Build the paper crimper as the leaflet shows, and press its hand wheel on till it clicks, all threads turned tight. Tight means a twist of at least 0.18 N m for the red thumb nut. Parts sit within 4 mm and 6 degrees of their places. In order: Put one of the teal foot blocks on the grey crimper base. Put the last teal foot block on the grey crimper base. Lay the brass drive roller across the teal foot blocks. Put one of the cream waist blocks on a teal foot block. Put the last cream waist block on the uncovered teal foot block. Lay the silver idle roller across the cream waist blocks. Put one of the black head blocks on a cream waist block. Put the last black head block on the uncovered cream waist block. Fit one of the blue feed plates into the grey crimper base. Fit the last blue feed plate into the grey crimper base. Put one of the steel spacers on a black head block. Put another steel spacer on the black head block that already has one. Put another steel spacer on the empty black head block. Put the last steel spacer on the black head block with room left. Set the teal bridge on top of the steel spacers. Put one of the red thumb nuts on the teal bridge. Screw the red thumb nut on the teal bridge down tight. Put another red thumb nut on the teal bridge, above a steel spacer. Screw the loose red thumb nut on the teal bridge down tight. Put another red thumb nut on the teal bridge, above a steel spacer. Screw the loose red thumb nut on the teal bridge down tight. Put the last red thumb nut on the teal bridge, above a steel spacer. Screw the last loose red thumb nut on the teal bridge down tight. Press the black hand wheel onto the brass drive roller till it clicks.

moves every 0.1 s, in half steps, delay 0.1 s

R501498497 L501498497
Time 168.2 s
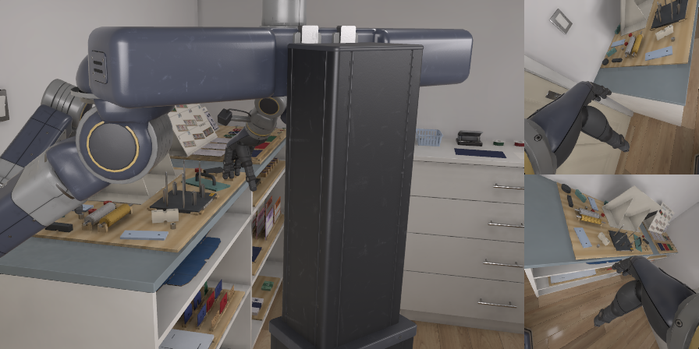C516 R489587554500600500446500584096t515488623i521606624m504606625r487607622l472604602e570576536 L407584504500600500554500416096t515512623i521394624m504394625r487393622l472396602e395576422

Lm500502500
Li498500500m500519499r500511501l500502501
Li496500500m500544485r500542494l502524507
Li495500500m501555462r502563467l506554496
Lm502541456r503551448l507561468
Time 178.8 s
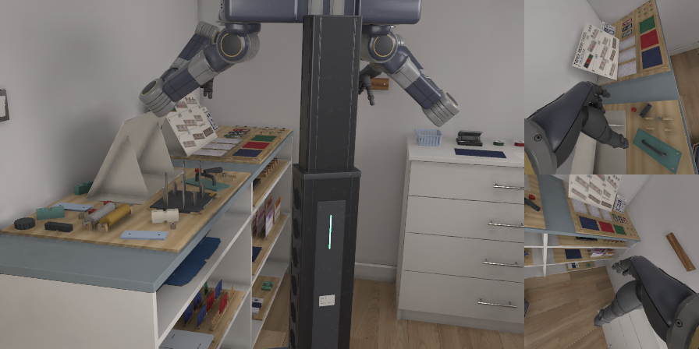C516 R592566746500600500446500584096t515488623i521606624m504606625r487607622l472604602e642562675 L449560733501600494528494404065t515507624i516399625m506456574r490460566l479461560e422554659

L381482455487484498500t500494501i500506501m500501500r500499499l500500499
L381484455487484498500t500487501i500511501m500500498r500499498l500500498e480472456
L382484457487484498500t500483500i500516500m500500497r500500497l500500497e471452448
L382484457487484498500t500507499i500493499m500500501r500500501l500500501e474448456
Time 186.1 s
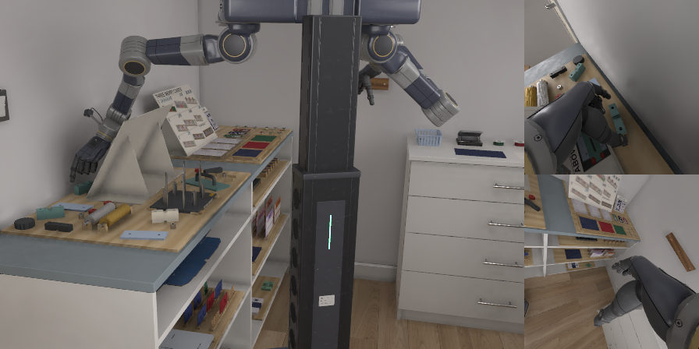C516 R591566746500600500446500584096t515488623i521606624m504606625r487607622l472604602e642562675 L351622686472594522541491591059t515504624i515403625m506457574r490460566l479461560e409523649

hold
L501498497
hold
hold
L501506497
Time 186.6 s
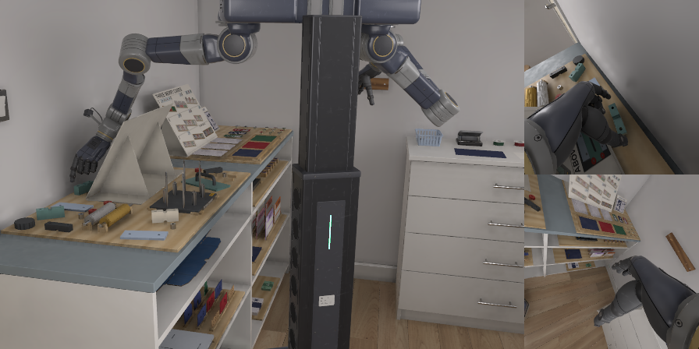C516 R591566746500600500446500584096t515488623i521606624m504606625r487607622l472604602e642562675 L351622686472594522541491591059t515504624i515403625m506457574r490460566l479461560e409521651

L503518497501500497500e503524495
L503530497e506536492
L501538496501500497500t500498500i500502500e508548493
L501532497t500495500i500505500e509542495
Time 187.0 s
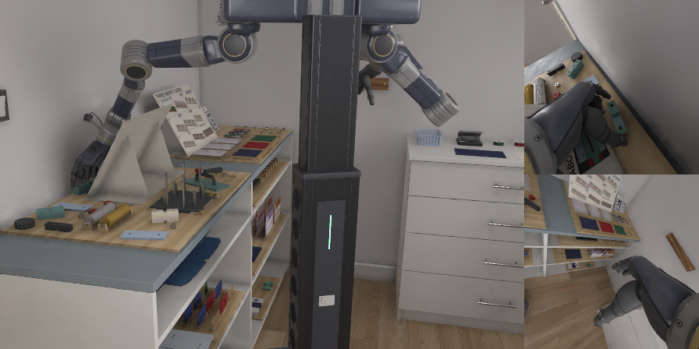C516 R591566746500600500446500584096t515488623i521606624m504606625r487607622l472604602e642562675 L352627685474594522541490591059t515504624i515403625m506457574r490460566l479461560e410526650

L501520497t500495500e507528496
Lt500495500i500505500
L502500499t500495500i500505500
Lt500499500i500502500
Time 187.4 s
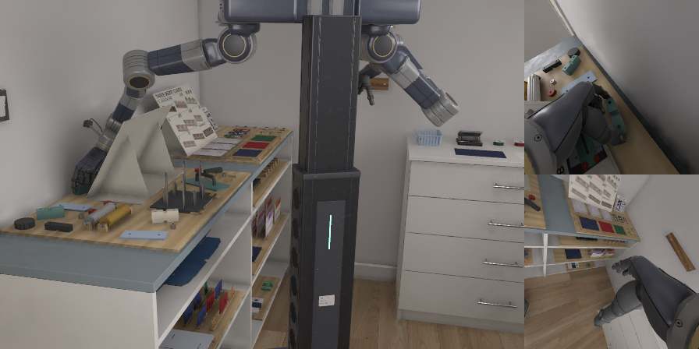C516 R591566746500600500446500584096t515488623i521606624m504606625r487607622l472604602e642562675 L351632685474594522541490591051t515498624i515409625m506457574r490460566l479461560e411533649

Lt500484500i500515500m500500498r500500498l500500498
Lt501469498i501530498m500500497r500500497l501500497
L503492497t502461495i503538495m500500497
L503484497t502464495i503536495m500500497r500500497l501499497e498498488
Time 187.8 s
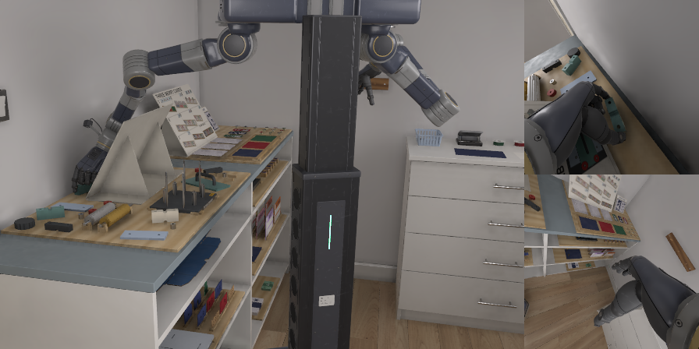C516 R591566746500600500446500584096t515488623i521606624m504606625r487607622l472604602e642562675 L351632685474594522541490591048t515496624i515411625m506457572r490460564l479461558e411532649

L503466491t502463495m500500497r500500497e497492470
L507444483t503465495i503535495m500500497l500500498e496482447
L509424476t503467496i503533496m500500497r500500497l500500498e494468441
L512412471t502468496i502532496m500500497l500500498e495446443
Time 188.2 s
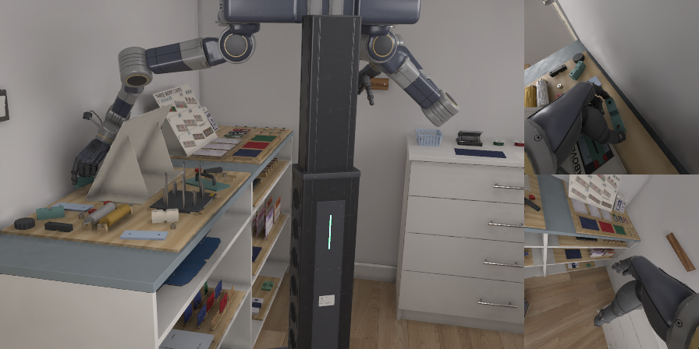C516 R591566746500600500446500584096t515488623i521606624m504606625r487607622l472604602e642562675 L352622683474594523541490591047t515495625i516411626m506457568r491460561l479461555e410530642

L520406477t502470497i501530497m500500497r500500497l500499498e496436453
L533406492500502500500t502471497i501529497m500500497r499499498l500499498e499436463
L548408514500504500500t502472497r499499498e499440475
L561408535500504500500m500499498l500499499e501444496
